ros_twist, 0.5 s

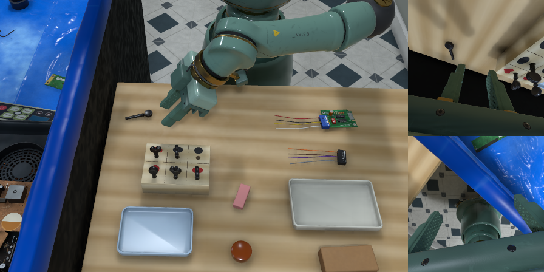R 520 -78 204, 0 0 -100, 0 -100 0, 110. L 671 177 76, 35 -46 -82, 74 67 -6, 34. Camera 1094 542 721, -51 -34 -79, -57 82 2

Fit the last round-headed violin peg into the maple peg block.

right_twist: {linear: {x: 0.000, y: 0.000, z: 0.000}, angular: {x: 0.00, y: 0.00, z: 0.00}}
right_gripper: {position: 0.110}
left_twist: {linear: {x: -0.042, y: -0.116, z: -0.063}, angular: {x: 0.17, y: 0.00, z: 0.10}}
left_gripper: {position: 0.034}
